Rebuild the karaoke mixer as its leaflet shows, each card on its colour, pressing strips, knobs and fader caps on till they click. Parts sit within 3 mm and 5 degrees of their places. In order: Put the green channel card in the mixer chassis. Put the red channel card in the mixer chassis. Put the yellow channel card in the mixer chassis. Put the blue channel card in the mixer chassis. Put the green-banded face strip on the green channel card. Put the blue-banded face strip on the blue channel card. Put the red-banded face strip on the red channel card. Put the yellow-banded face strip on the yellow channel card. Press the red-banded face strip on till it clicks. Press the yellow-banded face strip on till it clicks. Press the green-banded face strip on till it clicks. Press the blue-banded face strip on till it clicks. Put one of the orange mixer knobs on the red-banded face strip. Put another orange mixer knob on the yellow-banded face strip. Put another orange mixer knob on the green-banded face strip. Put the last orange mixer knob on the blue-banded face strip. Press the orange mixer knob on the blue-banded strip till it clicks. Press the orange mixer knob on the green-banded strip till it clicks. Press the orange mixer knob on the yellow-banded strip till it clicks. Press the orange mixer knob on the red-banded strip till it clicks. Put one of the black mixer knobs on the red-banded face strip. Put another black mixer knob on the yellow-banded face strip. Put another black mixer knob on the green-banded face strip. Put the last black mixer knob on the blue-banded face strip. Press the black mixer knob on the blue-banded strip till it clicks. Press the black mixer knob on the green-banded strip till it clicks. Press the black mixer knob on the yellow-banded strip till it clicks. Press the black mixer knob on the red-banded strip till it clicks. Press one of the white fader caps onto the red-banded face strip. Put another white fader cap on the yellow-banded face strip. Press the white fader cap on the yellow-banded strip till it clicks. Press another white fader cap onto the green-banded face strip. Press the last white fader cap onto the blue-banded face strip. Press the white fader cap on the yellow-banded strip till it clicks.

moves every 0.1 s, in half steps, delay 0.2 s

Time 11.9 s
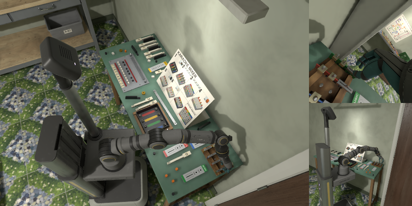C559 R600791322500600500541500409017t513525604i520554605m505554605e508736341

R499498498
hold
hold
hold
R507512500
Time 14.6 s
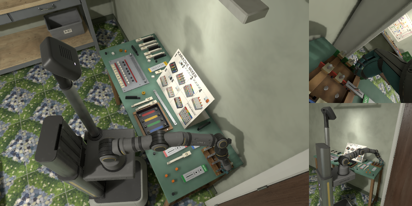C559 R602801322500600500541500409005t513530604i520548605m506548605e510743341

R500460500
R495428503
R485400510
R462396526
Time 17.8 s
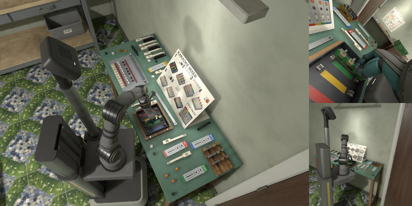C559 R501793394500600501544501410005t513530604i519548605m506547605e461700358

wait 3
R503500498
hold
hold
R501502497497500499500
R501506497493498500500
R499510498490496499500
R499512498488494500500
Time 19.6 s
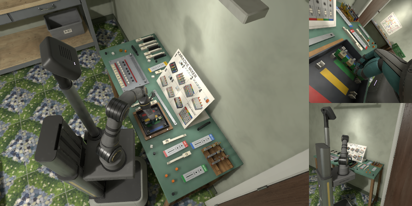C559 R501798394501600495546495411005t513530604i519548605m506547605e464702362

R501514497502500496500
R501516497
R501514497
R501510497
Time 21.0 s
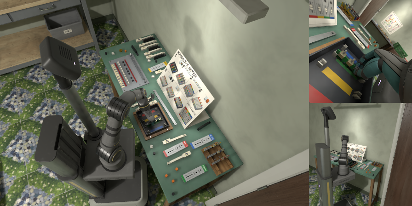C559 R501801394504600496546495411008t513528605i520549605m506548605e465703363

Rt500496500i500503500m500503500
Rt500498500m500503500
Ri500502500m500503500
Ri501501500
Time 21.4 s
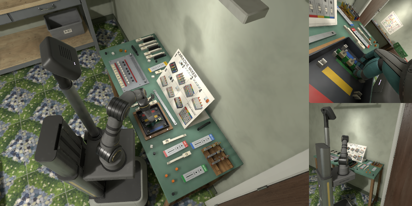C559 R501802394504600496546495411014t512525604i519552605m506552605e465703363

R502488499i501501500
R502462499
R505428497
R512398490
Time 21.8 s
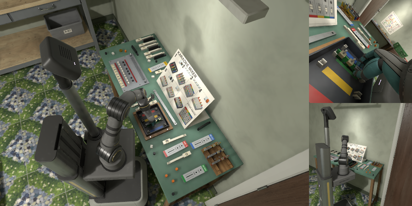C559 R501800394504600496546495411016t512525604i520554605m506554605e464703362

R533392477
R566412458
R595442440
R615470427501502502500
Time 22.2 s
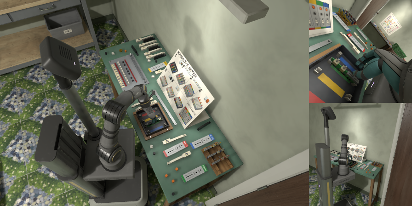C559 R505785391504600497546495411017t513525604i520554605m506554605e460698354

R623486422
R627494420
R627498417500502500500
R628500419500502500500
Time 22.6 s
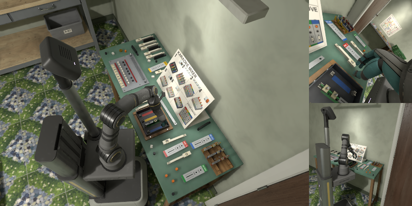C559 R521781381503600497545496411017t513525604i520554605m506554605e462698351

R628500419503502501500
R628500419
R628500419
R628500419500502500500
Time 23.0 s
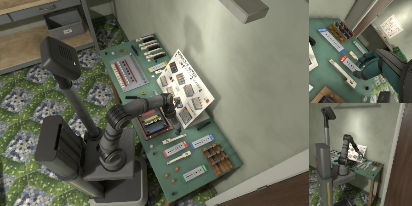C559 R543781367501600498544498410017t513525604i520554605m506554605e470700351

R628500419500502500500
R628500419
R627500420502502499500
R627500420
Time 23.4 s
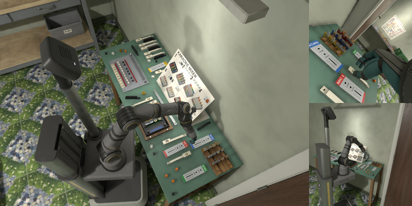C559 R563781354500600498543498410017t513525604i520554605m506554605e481706351

R627502420503502501500
R628506421
R620518424
R603542435
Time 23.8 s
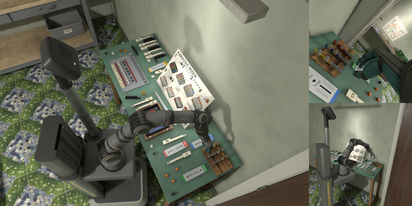C559 R580781343500600499542499409017t513525604i520554605m506554605e494716349

R576560452
R547566473
R521556489
R508536497
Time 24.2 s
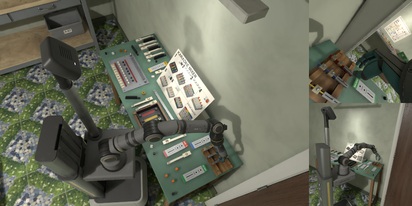C559 R595787333499600499542500409017t513525604i520554605m506554605e505731346

hold
hold
hold
hold
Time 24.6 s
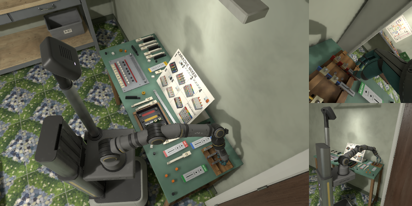C559 R597793332500600500542500409017t513525604i520554605m506554605e506733346

hold
hold
hold
R499500498
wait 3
R499516498
R499532498
R499544498
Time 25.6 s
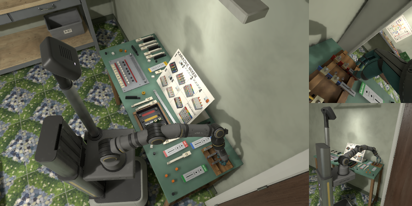C559 R597794332500600500542500409017t513525604i520554605m506554605e506733346

R500544500
R500532500
hold
hold
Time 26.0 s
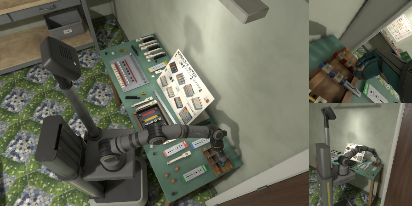C559 R597800332500600500542500409017t513525604i520554605m506554605e507736346

hold
hold
Rt500503500i500498500m500497500
Rt500505500i500495500m500494500
Rt500505500
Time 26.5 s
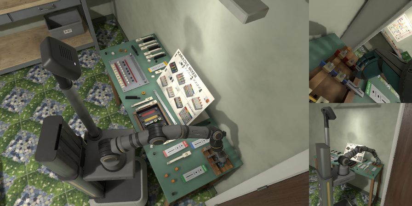C559 R597801332500600500542500409015t513526605i520553605m506553605e507736346

Rt500505500i500495500m500494500
Rt500503500i500495500m500498500
R499500498501502502500t500501499i500499500
Rt501508497i499497498m499496497
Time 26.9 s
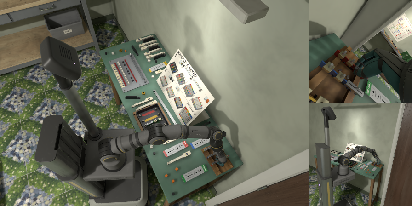C559 R597801332500600500542500409008t513529605i520549606m506549606e507736346

Rt502515494i498495497m499493496
R500494500t502519493i498492497m499491496
R500470500
R498438501t502517494
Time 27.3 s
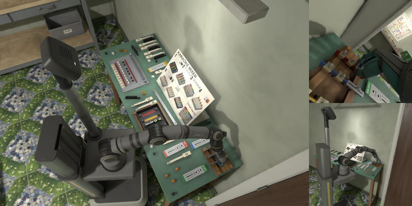C559 R597801332499600500541500409005t513530604i520548605m505548605e508736346

R485408510t502516494m499491495
R468392520
R438408544
R410436564503500501500
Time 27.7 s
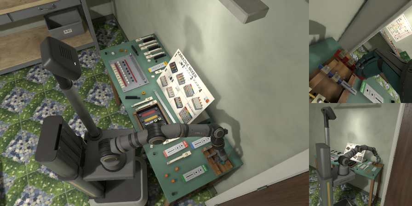C559 R595790334500600500541500409005t513531604i520549605m505548605e505731346

R389466579e416400517
R379486586
R374496589
R372500590502500503500
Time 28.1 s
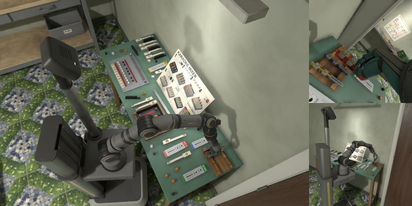C559 R578782347500600501541501409005t513531604i520549605m504548605e493715350

R372500590
R374500589502500503500
R375500591t500516494i499491496m500492496
R375500591502500503500
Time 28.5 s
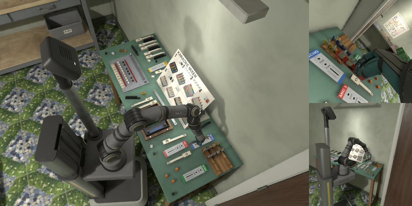C559 R561781360499600502542502409005t513531604i520549605m504548605e481706352

R375500591502500503500
R375500591
R375500591
R375500591502500503500
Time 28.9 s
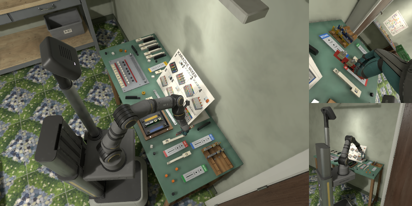C559 R539781376499600503542503409005t512531604i520548605m505548605e471701353

R374500589
R374500589504500502500
R374500589
R375500591
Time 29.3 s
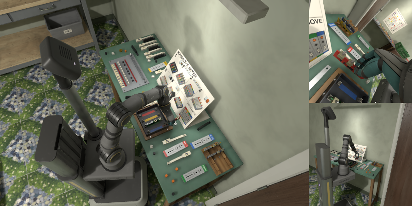C559 R520781391498600504542504409005t512531604i520548605m505548605e465700355

R377502590502500503500
R380510588
R393530577
R412552563
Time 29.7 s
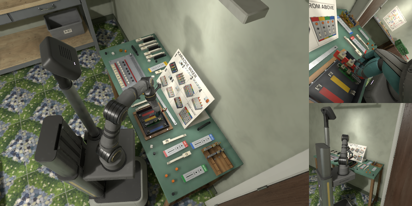C559 R501782406497600505542506409005t512531604i520548605m505548605e462700359

R442564539501500502500
R470562519
R489544505
hold
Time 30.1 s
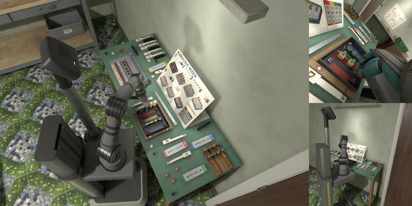C559 R491792412497600505542506409005t512531604i520548605m505548605e463704366

hold
hold
hold
R502498499
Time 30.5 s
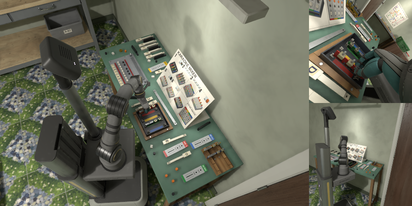C559 R491794412497600505542506409005t512531604i520548605m505548605e463705367

hold
R502504499500502500500
R504508500497504499500t502517493i498492497
R504512500494506499500
R504514500494506499500
R503514501
R502514499498502501500
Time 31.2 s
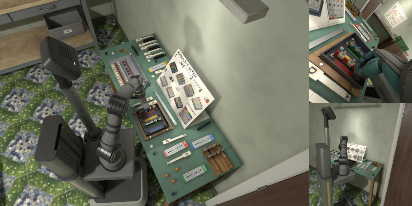C559 R492795413497600503540504408005t512531604i520548605m505548605e464706369

R504512500
R507508500500500500500
R506508501502500496500
R502510499503500493500
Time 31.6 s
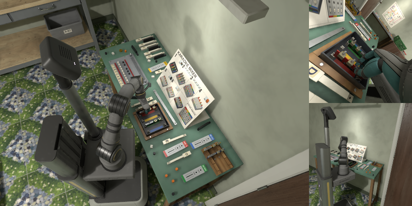C559 R492797413497600502539503408005t512531604i520548605m505548605e465707371

R499514498503500493500
R498514497
R499516498
R501514497502500499500
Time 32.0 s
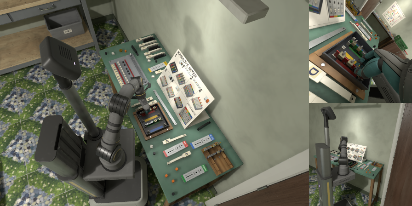C559 R492799413500600503539503408005t512531604i520548605m505548605e465708371

R501512497
R501508497
hold
Rt503516494
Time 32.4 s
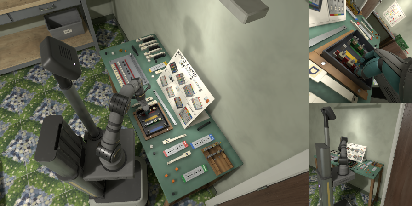C559 R492802413501600504539503408005t512531604i520548605m505548605e465708372

hold
hold
R501500497t501510497i499495498m500495498
Rt500502500i500499500m500499500
R501498494t500499500i500501500m500501500
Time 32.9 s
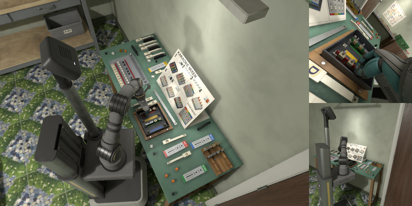C559 R492802413501600504539503408005t512531604i520548605m505548605e465708372

R503496493t500499500i500502500m500502500
R503488493t500499500i500502500m500502500
R502480496
R501470497t500500499
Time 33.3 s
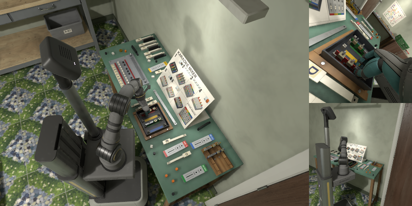C559 R492801412501600504539504408010t512528605i520550605m505550605e465708371

R502466499
R500466500
R500472500t500499500i500501500m500501500
R502480499
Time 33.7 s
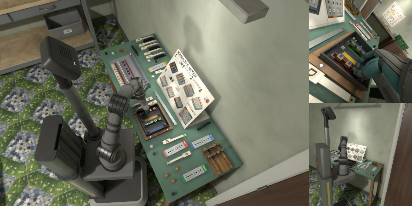C559 R492797412501600504539504408010t512528604i520550605m505551605e464706369

hold
Rt501499501
hold
hold
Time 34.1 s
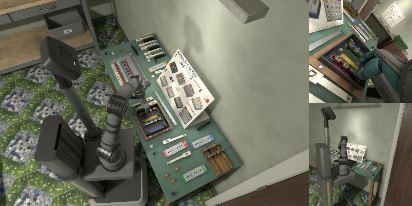C559 R492794412501600504539504408012t513527605i520551605m505552605e463705368

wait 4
R517480489t500498500i500503501m500502500
R537464476
R569458456i500502500
R596464439498498501500
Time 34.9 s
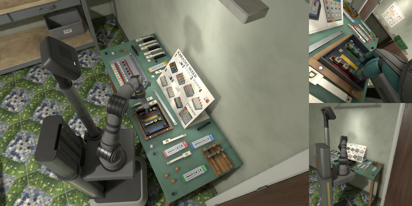C559 R494792411501600504539504408015t513525605i520553606m505553605e463705367

R615476427
R625486421
R630492420497498499500
R630494420
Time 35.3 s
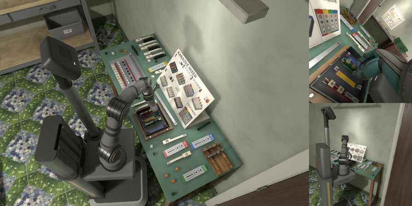C559 R512787400500600504540503408016t513525605i520554605m505554605e465702361

R630496420
R630496418
R630496418499498498500
R630498418497498499500
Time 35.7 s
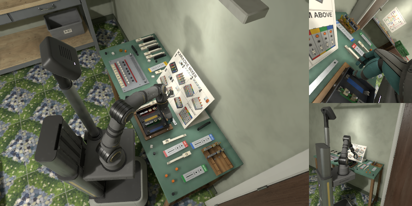C559 R530787389500600503540503408016t513525605i520554605m505554605e470703359

R628498419
R628498419
R628498419499498498500
R628498419
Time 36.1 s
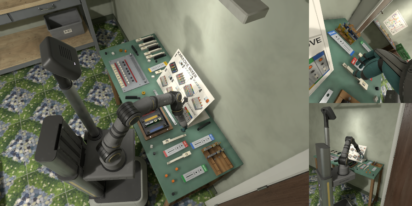C559 R553787374499600502541502409017t513525605i520554605m505554605e478707358

R628498419499498498500e570548484
R628502419499498498500e575558481
R626510423
R618520428499498498500
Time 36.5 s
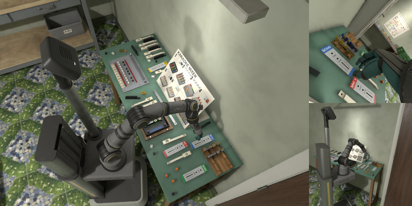C559 R570786363499600501542501409017t513525605i520554605m505554605e489714356

R590532443
R561538462499498498500
R532530480
hold
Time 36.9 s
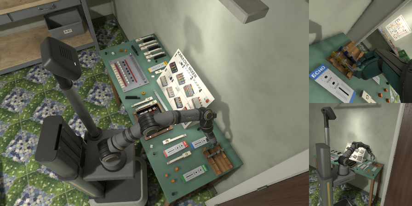C559 R587791353499600500542500409017t513525605i520554605m505554605e500725353

hold
hold
hold
hold
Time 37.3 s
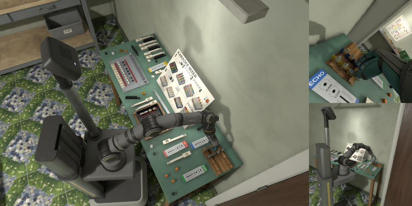C559 R588793352500600500543500410017t513525605i520554605m505554605e501727353

hold
hold
R498500501
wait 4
R501516497
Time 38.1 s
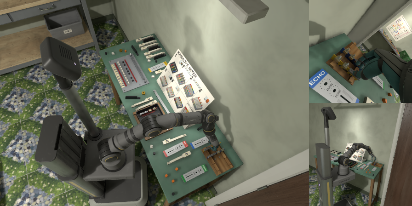C559 R588793353500600500543500410017t513525605i520554605m505554605e501727353

R501532497
R501544497
R499544498500502500500
R499534498
hold
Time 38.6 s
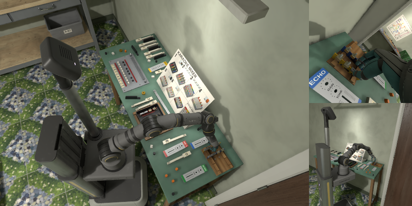C559 R588798352500600500543500410017t513525605i520554605m505554605e502729354

hold
hold
hold
hold
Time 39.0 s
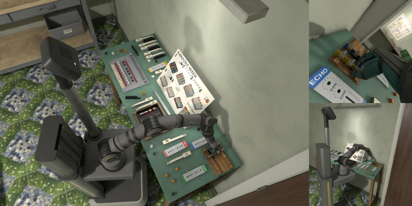C559 R588801352500600500542500409017t513525605i520554605m505554605e502730354

Rt500507500i500495500m500495500
hold
Ri500495500m500494500
Rt500506500i500495500m500494500
Rt500505498i499498499m500498498
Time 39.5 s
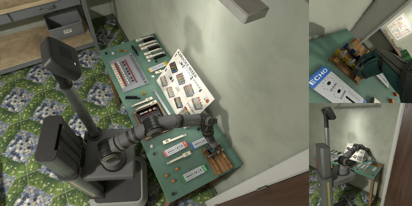C559 R588801352500600500542500409008t513529605i521550605m505550606e502730354

Rt501512495i498496498m500496497
Rt502519492i498493497m500493495
Ri498492497m500492496
R499484498
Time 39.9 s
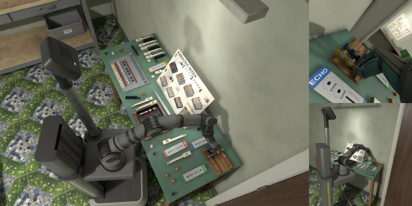C559 R588801352500600500542500409005t513532604i520549605m506549605e502730354

R499458498
R492424503
R480396510
R454398524
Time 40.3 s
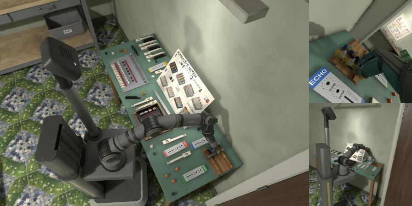C559 R587794353500600500542500409005t513532604i519549605m506549605e501728354

R421420540501500502500
R392450554
R377474564504500502500
R369490566
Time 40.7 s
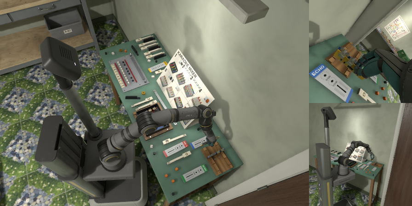C559 R578783358500600500542500409005t513532604i519549605m506549605e492716354

R366498568
R366500568502500503500
R366500568
R366500568502500503500
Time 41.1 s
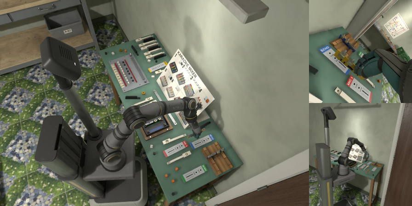C559 R557781369500600502542502409005t513532604i519549605m506549605e480706355

R366500568
R366500568
R367500570502500503500
R367500570
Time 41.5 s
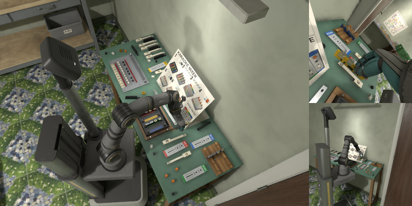C559 R534781382499600503543503410005t513532604i519549605m506549605e470701354

R367500570504502502500
R366502568
R366504568
R377520564502500503500
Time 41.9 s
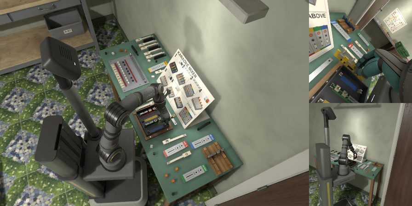C559 R513782394499600505542505409005t513532604i519549605m506549605e463699354

R395542555
R425560538
R456564521
R481552507
